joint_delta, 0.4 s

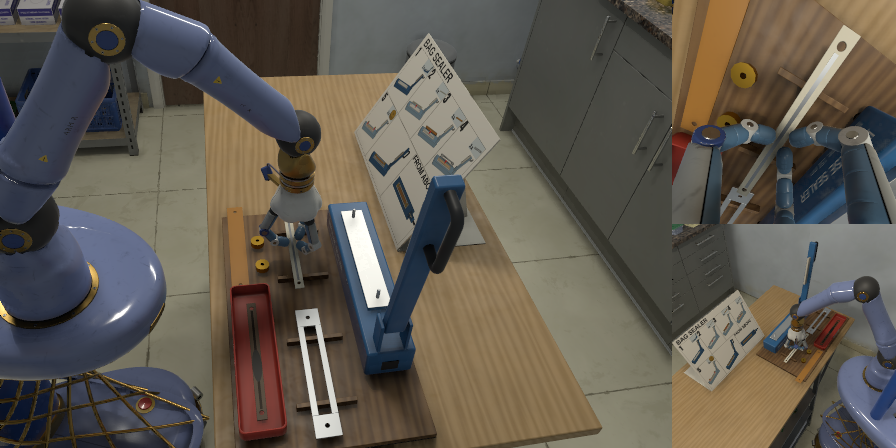R joints -28 26 4 110 -2 44 11, 429 224 46, 0 0 -100, 92 38 0, 16, tips 0 -19 133, 12 8 131, -13 8 131. Torso joints 457. Base. Camera 619 -518 818, -11 72 -68, 97 21 7

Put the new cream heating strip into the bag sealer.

R523502498424502577472485t500502499i499499499m501499499 B500500500
